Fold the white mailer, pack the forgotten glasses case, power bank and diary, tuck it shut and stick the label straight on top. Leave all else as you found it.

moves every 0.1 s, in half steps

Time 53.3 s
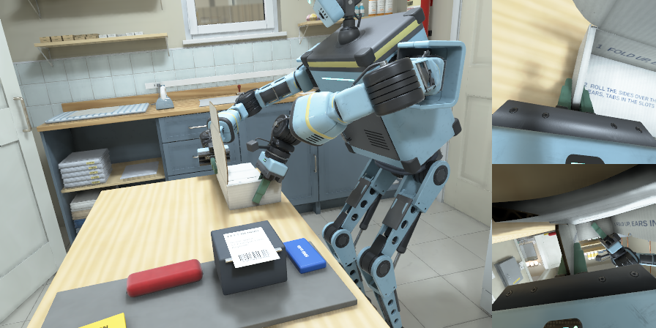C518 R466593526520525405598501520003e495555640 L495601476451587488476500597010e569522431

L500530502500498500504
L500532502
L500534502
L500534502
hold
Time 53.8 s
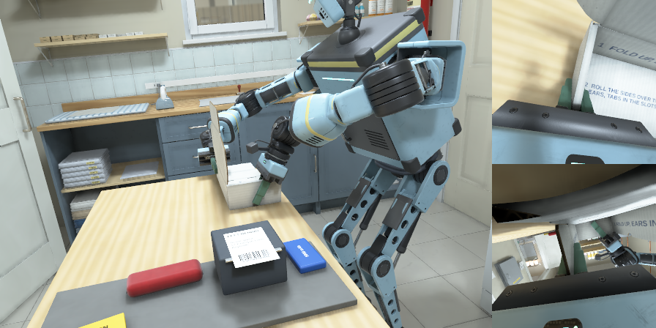C518 R466593526520525405598501520003e495555640 L495601477452587488476500597010e569523431

hold
hold
hold
R503500494500498500527 L498524502500498502490
R502500498 L498514502
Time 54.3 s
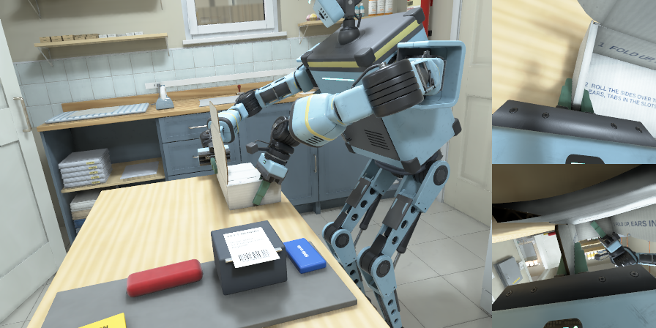C518 R467593525520525405598501521012e495555640 L495601477452587488476500597010e569523431

R495494522 L496506501
R485486550 L496498501e498494502
R481482568 L496496501
R480480572
R482480574 L500500500504500501500
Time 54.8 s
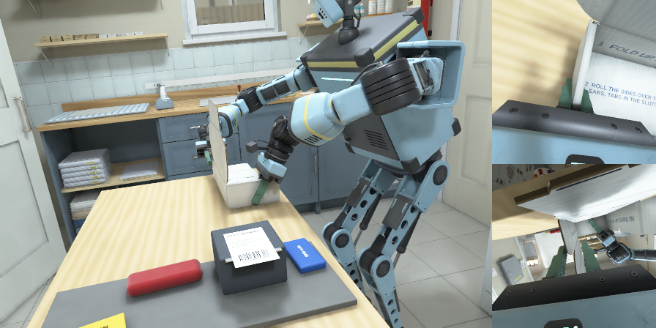C518 R463589540520525405598501521030e497552649 L494601477451587488475500597009e568522432

R485480569502498502470 L500500498506500503500
R494484544505490519500 L500498498508500503500
R506488517509480536500 L500500498508500501500
R516490504510474542500e488468496 L500500498508500501500
R514490502510474544500 L500500500508500503500
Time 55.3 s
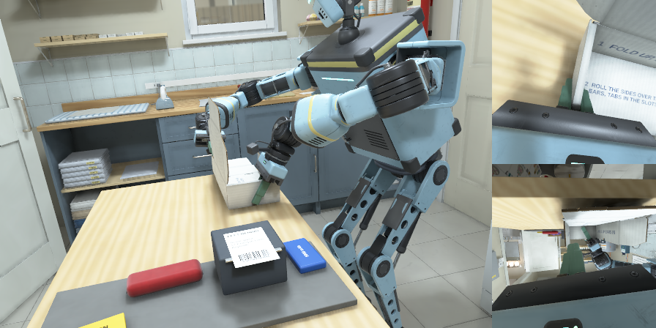C518 R463585549526537411590523536000e498545655 L494601476450586493475493597009e571523430

R514490504512474544500 L500498500508500503500
R514492504512474544500 L500498500508500501500
R512490504510474544500 L500498500508500501500
R512490504510474544500 L500500500508500503500
R511490506512474544500 L500500498
